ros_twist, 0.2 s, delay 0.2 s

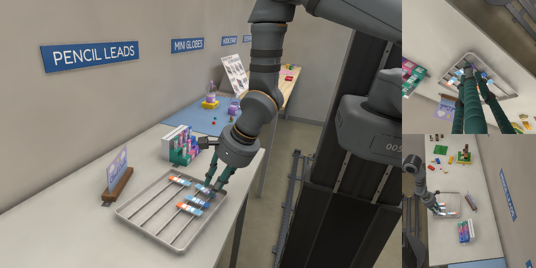R 118 -370 867, -7 -34 -94, 19 92 -34, 30. Base. Camera 639 -190 1293, -83 -36 -43, -43 90 5

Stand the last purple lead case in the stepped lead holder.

twist: {linear: {x: 0.000, y: 0.000, z: 0.000}, angular: {x: 0.00, y: 0.00, z: 0.00}}
gripper: {position: 0.030}
cmd_vel: {linear: {x: 0.000, y: 0.000}, angular: {z: 0.00}}
